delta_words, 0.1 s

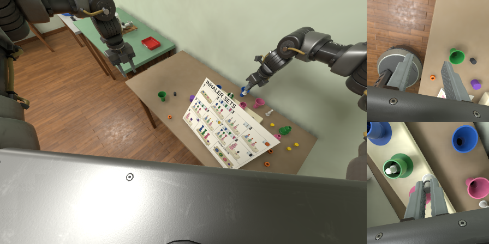R 371 527 505, -9 98 19, 91 0 42, 10. L -278 430 522, 0 100 0, 77 0 64, 45. Camera 1541, 0 88 47, 100 0 0

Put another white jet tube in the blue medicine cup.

R left 50 up 10 away 25 close 3 L right 0 tipaway 0
